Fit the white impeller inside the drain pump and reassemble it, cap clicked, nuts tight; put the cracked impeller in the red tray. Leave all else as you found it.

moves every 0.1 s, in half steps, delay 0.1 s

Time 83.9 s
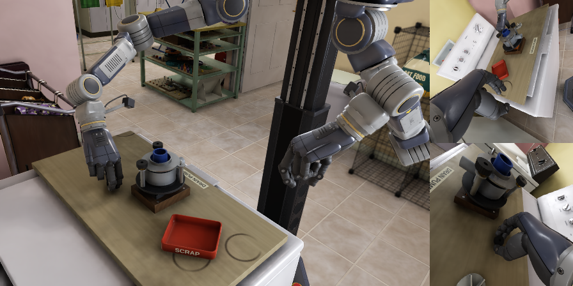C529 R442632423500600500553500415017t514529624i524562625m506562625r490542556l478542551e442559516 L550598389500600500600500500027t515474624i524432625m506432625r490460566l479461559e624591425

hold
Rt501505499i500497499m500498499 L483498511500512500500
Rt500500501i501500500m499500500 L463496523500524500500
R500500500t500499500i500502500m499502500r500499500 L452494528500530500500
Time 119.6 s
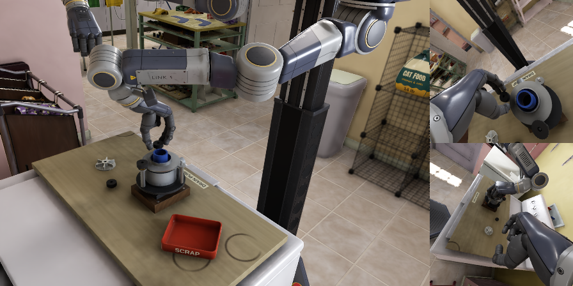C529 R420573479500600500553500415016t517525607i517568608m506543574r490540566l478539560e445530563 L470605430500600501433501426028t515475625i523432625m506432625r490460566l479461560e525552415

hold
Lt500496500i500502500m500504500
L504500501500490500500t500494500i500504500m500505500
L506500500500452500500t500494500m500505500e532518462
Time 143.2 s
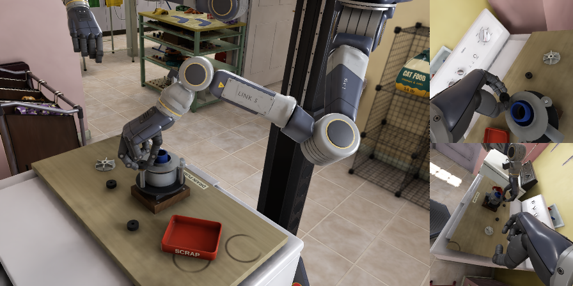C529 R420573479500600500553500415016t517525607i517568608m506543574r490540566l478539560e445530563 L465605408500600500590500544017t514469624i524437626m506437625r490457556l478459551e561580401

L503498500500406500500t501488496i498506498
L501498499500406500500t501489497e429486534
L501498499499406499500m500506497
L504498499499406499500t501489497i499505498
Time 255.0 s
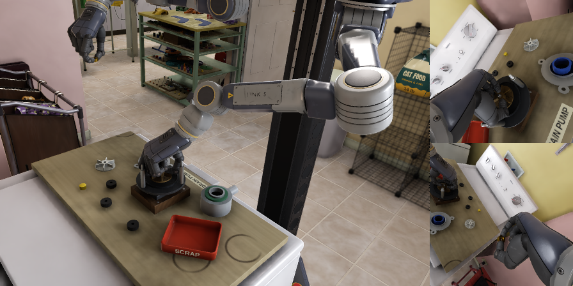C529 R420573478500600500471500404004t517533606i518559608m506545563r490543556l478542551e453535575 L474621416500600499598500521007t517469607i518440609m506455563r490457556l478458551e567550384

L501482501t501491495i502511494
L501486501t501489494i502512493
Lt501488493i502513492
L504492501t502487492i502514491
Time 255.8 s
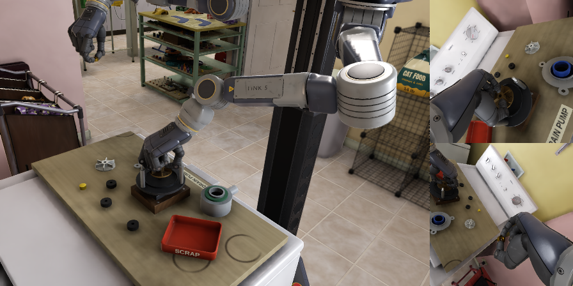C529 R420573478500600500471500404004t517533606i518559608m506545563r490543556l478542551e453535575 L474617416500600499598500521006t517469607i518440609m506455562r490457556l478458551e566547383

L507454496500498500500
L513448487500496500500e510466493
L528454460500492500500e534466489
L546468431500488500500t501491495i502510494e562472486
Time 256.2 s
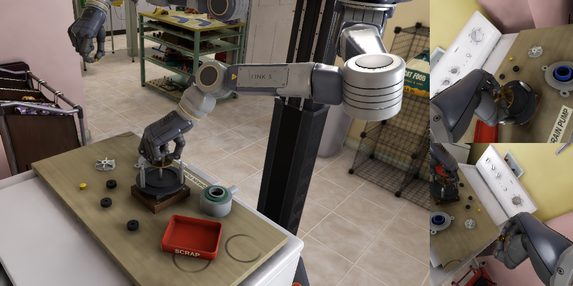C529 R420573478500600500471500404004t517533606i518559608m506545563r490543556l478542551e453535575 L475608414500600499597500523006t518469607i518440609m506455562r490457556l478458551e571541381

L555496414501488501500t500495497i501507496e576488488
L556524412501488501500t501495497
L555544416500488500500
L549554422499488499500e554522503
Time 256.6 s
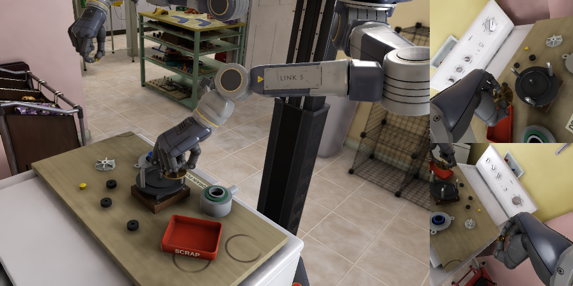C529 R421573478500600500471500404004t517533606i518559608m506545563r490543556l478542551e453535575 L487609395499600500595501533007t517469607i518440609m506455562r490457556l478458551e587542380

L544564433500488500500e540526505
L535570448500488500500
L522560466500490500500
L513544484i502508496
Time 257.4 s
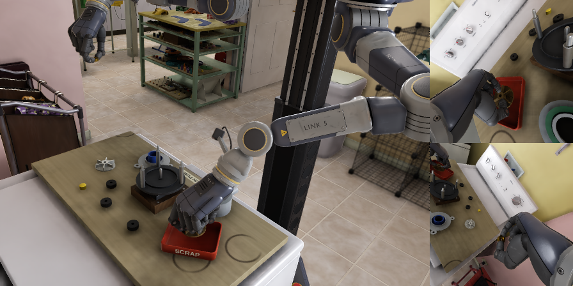C529 R420573478500600500471500404004t517533606i518559608m506545563r490543556l478542551e453535575 L496628381501600500591500543007t518469607i518440609m506455562r490457556l478458551e594551382

hold
L500510500
L497520500
L499526501
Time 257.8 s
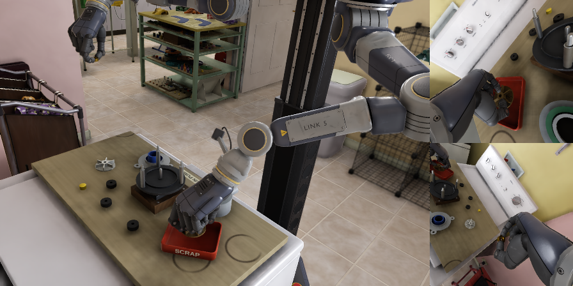C529 R421573478500600500471500404004t517533606i518559608m506545563r490543556l478542551e453535575 L496629380501600500591500543007t518469607i518440609m506455562r490457556l478458551e593553382

L501526501
L501522501499502501500
L501516501
hold
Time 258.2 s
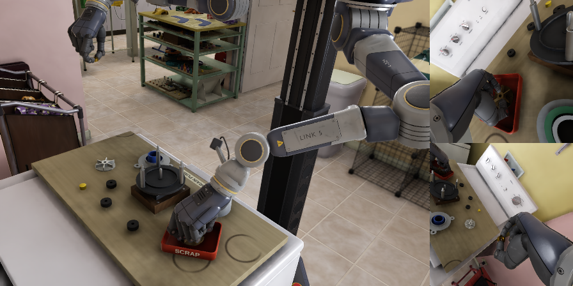C529 R420573478500600500471500404004t517533606i518559608m506545563r490543556l478542551e453535575 L495635380500600499591500542007t518469607i518440609m506455562r490457556l478458551e593556383

hold
Lt500495497
hold
Li501506497
Lt500498499i500502499
Lt500501500i500499500
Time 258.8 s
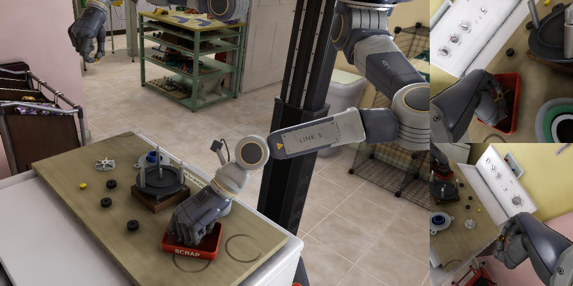C529 R420573478500600500471500404004t517533606i518559608m506545563r490543556l478542551e453535575 L495635380500600499591500542007t517469607i518440608m506455562r490457556l478458551e593556383

Lt500503500i500498500
Lt500504501i500497500
Lt500505501i499495500
Lt499509500i498489500m500501505r500502504l500501504
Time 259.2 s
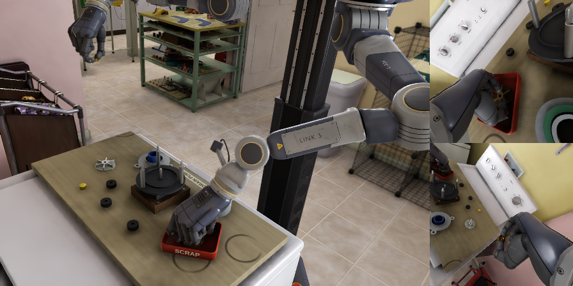C529 R420573478500600500471500404004t517533606i518559608m506545563r490543556l478542551e453535575 L495635380500600499591500542012t517473607i518436608m506455562r490457556l478458551e593556383

Lt499509499m500502507r500501504l500501503
Lt499507499i499495500m500502507r500502506l501502506
Lt500500499m500500506r500500504l501501503
Lt500497500m500499505r500500503l500500503
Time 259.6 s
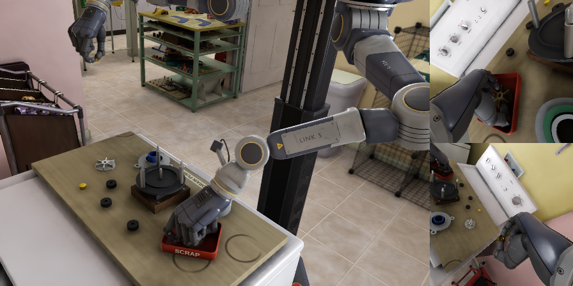C529 R421573478500600500471500404004t517533606i518559608m506545563r490543556l478542551e453535575 L495635380500600499591500542024t516481606i517428608m506457571r490459562l478461557e593556383

Lr500500502l500500502
Lt500498500r500500502
Lr500500502l501500501
Ll501500501
Li500501500r500501501
hold
L501498501
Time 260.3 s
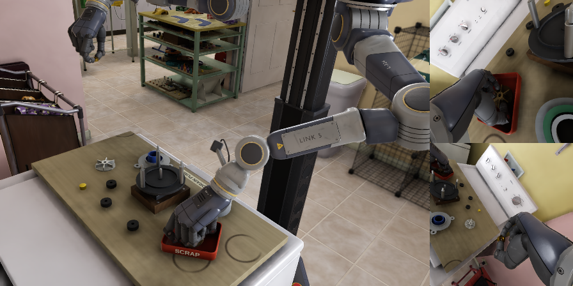C529 R420573478500600500471500404004t517533606i518559608m506545563r490543556l478542551e453535575 L495635380500600499591500542020t516477606i517429608m506456574r490459566l479461559e593556383

L503494500e496488496
L503486500
L501482501
L501478501
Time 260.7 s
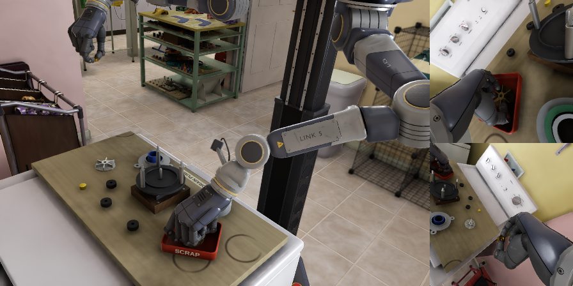C529 R420573478500600500471500404004t517533606i518559608m506545563r490543556l478542551e453535575 L495633380500600499591500542020t516477606i517429608m506456574r490460566l479461559e593554382

L501476501
hold
L503496503
hold
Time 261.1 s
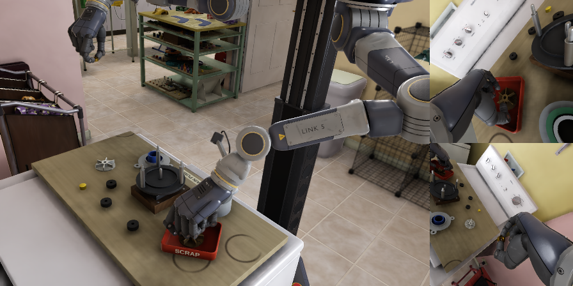C529 R421573478500600500471500404004t517533606i518559608m506545563r490543556l478542551e453535575 L495630380500600499591500542020t516477606i517429608m506456574r490460566l479461559e593552382

hold
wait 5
L500478503t500499500i500501500
L496456507501502501500t501495499i501505498m500500499r500500499l500500499
L485436518500504500500t500499500i500501500m500501500r501500500l500501500e484458490
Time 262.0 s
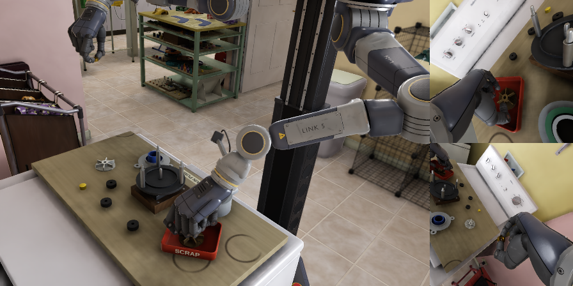C529 R420573478500600500471500404004t517533606i518559608m506545563r490543556l478542551e453535575 L495627381500600499591500541019t516477606i517430608m506456574r490460566l479461559e594550381

L469424534500506500500t501494499i501505499m500501498r500500499l500500499e469452489
L454428550500508500500t500500501i500500501m500500501r500500501l500500501e452462492
L442442561501506499500t500498499i500504499m500499500r499500500l501500500e436474496
L435456568501506499500t500502501i499498501m500500501r500500501l501500501e422486502
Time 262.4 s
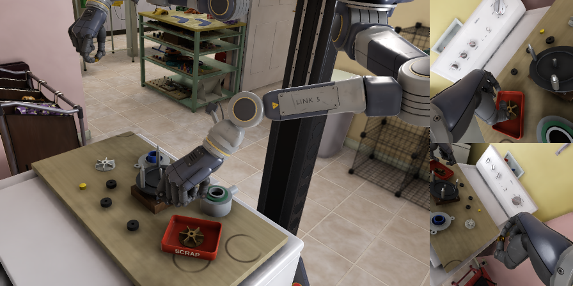C529 R421573478500600500471500404004t517533606i518559608m506545563r490543556l478542551e453535575 L487612389500600499593500537013t517473606i517433607m506457573r490460566l478461559e584541380

L432468574500508500500i500498501e417492507
L431480575499506501500e414494513
L430488574499506501500e408500522
L428496575500506500500e410510529
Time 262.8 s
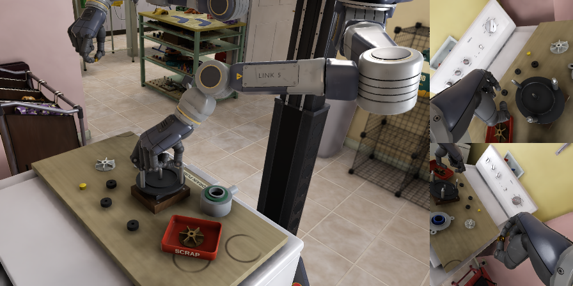C529 R420573478500600500471500404004t517533606i518559608m506545563r490543556l478542551e453535575 L471606405500600499595500533015t517474607i517432608m506457574r490460566l479461560e565540383

L430504577501506501500e412508534
L431510575501508501500
L431516572499508501500
L431524572499506501500e420518555
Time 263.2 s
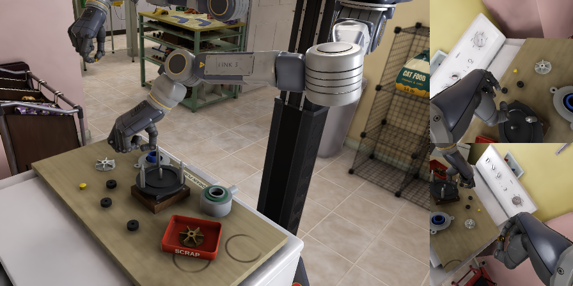C529 R420573478500600500471500404004t517533606i518559608m506545563r490543556l478542551e453535575 L454607422501600500596500527015t517474607i517432608m506457574r490460566l479461560e545543392

L434532572501506501500e427520560
L438542568501506501500e434526564
L442552561499506501500e439532570
L452562551499506501500e454538567
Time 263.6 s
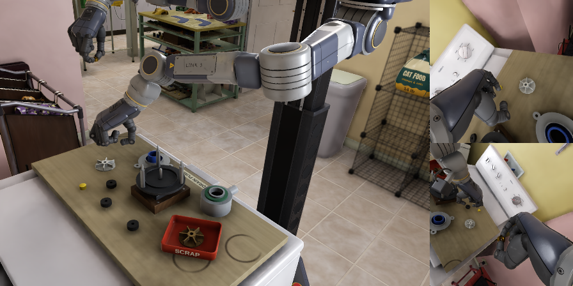C529 R420573478500600500471500404004t517533606i518559608m506545563r490543556l478542551e453535575 L439616438501600500597499523015t517474607i517432608m506457574r490460566l479461560e530548406

L463566540500506503500e466540560
L480558523500506503500e482534541
L494542509e493526524
L501522501e497512511
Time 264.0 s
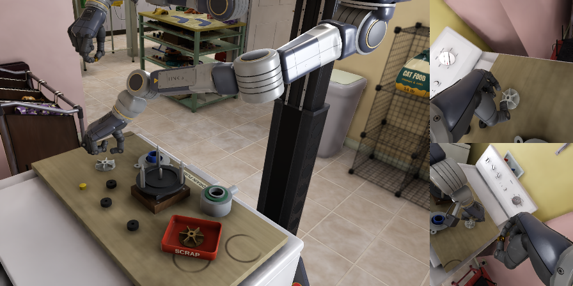C529 R420573478500600500471500404004t517533606i518559608m506545563r490543556l478542551e453535575 L432629445500600500598500518015t517474607i517432608m506457574r490460566l479461560e525555416

hold
hold
hold
hold
hold
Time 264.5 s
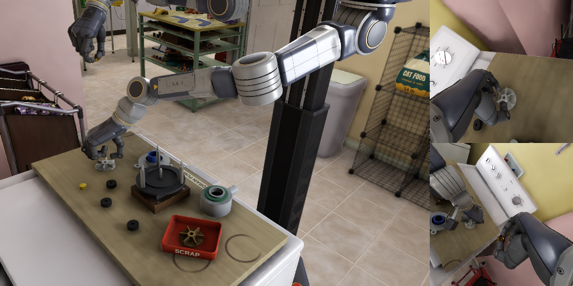C529 R420573478500600500471500404004t517533606i518559608m506545563r490543556l478542551e453535575 L431631446500600500598500518015t517474607i517432608m506457574r490460566l479461560e525555416

L504498499
L506498497
hold
L503498500
hold
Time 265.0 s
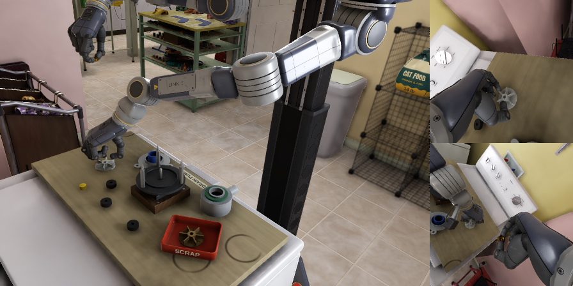C529 R420573478500600500471500404004t517533606i518559608m506545563r490543556l478542551e453535575 L432631445500600500598500518015t517474607i517432608m506457574r490460566l479461560e525555416

hold
L501508499500510500500
L501520499500516500500
L501524499500512500500
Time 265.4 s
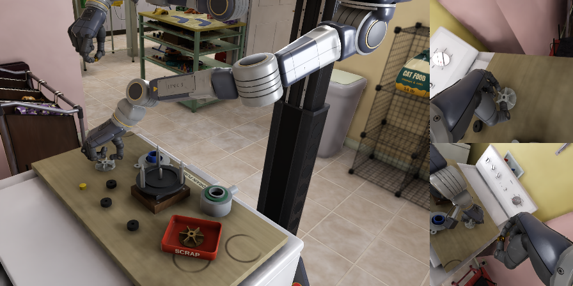C529 R420573478500600500471500404004t517533606i518559608m506545563r490543556l478542551e453535575 L431633445500600500599500512015t517474607i517432608m506457574r490460566l479461560e526557416

L503520500
L503512500
hold
hold
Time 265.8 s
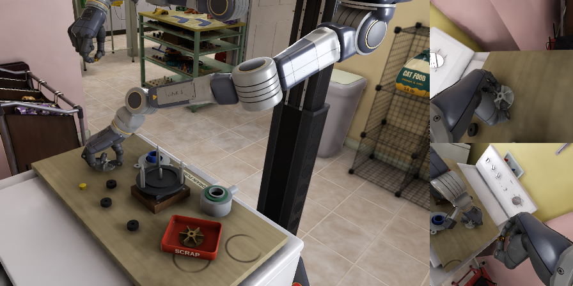C529 R420573478500600500471500404004t517533606i518559608m506545563r490543556l478542551e453535575 L431636445500600500599500510015t517474607i517432608m506457574r490460566l479461560e526559417

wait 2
Lt501497500i500502500
Lt500495500i500505500
hold
Li500505500
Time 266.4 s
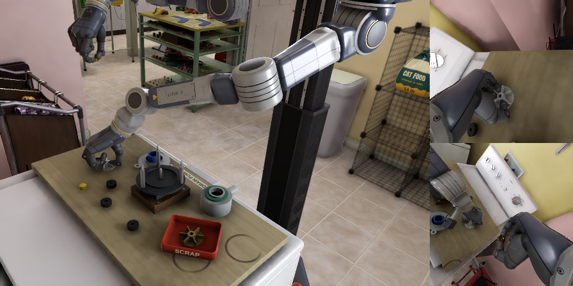C529 R420573478500600500471500404004t517533606i518559608m506545563r490543556l478542551e453535575 L431636445500600500599500510009t517471607i518436608m506457574r490460566l479461560e526559417

Li500505500
Lt501498499i501505500
Lt500501499i500501499
Lt501497498i501503498m500500499r500500498l500500498
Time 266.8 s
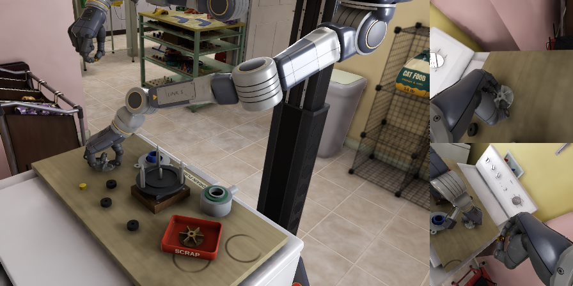C529 R420573478500600500471500404004t517533606i518559608m506545563r490543556l478542551e453535575 L431636445500600500599500510008t517471607i518439608m506457574r490460566l479461560e526559417

Lt501493497i501505497m500500497r500500497l500500497
Lt501492497i501507497r500500497
Lt501492497i501508497m500500497r500500497l501500497
Lm500500497r500500497
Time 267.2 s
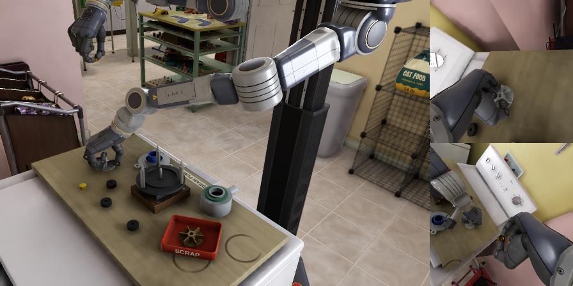C529 R420573478500600500471500404004t517533606i518559608m506545563r490543556l478542551e453535575 L431636445500600500599500510006t517469606i518439607m506457571r490460563l479461556e526559417

Lt501492496i502509496m500500497r500500497l501499498
Lt501491496m500500497r500500497l500500498
hold
L506498500m500500497r500499497l500500498
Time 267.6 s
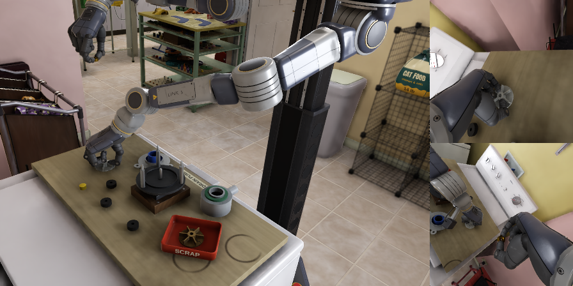C529 R420573478500600500471500404004t517533606i518559608m506545563r490543556l478542551e453535575 L431636445500600500599500510006t517469607i519439608m506457567r490460559l479461554e526559417

L507484499
L510468496500498500500
L523448486500496500500i501510496m500499498r499499499l500499499
L538434476500494500500e525464449
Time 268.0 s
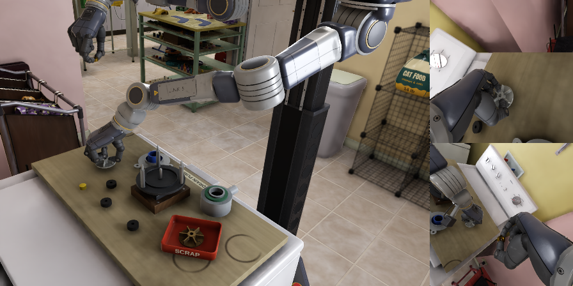C529 R420573478500600500471500404004t517533606i518559608m506545563r490543556l478542551e453535575 L433630444500600499599500511006t517469607i519439608m506456564r490459557l479460552e528556412

L554430466500492500500e535458439
L562434460500492500500i502510495m500499499r500498499l500499499e545462438
L566438459500492500500e555466439
L569440456501494499500e559468443
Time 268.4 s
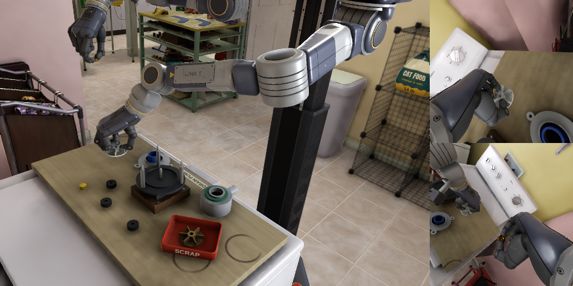C529 R420573478500600500471500404004t517533606i518559608m506545563r490543556l478542551e453535575 L446615435499600499598501517007t517469607i518440609m506455563r490457556l478459551e538547398

L573446454501494499500e565470446
L575452453500492500500e568474452
L578464450500492500500e571476457
L580478447500492497500e579484460
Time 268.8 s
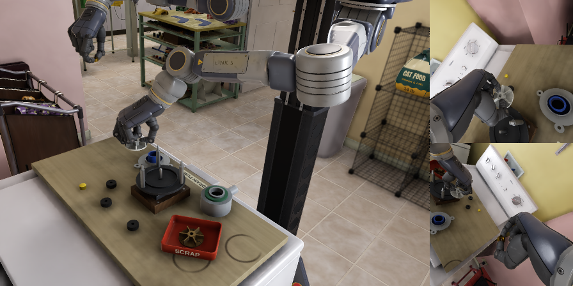C529 R420573478500600500471500404004t517533606i518559608m506545563r490543556l478542551e453535575 L461605425499600499597501523007t517469607i519440609m506455563r490457556l478459551e553541387

L572508453500492497500e566502473
L555536464500494500500e554518483
L534546480500496500500e532528493
L516540493e511524500
